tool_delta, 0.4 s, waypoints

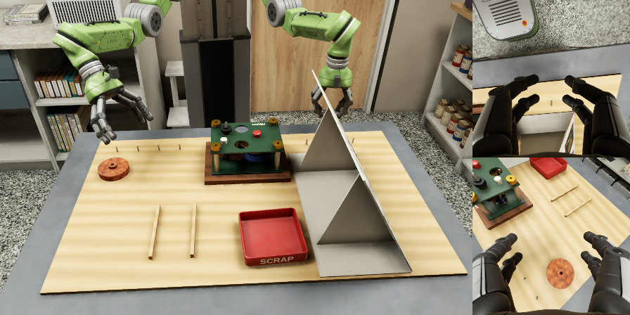R -288 545 831, 50 75 -44, -57 -10 -82, 105, tips 19 -62 147, 18 60 147, -18 60 147, -18 -59 147. L 276 618 1022, 0 100 0, 100 0 -10, 40, tips 19 28 146, 18 -28 147, -18 -28 146, -18 28 147. Base. Camera 698, -1 61 79, 100 2 0

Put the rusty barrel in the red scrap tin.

R432531517498517520497t500501500i500500499m500500499r500500499 L499501500500500500500i500500500m500500500r500500500 B500500500
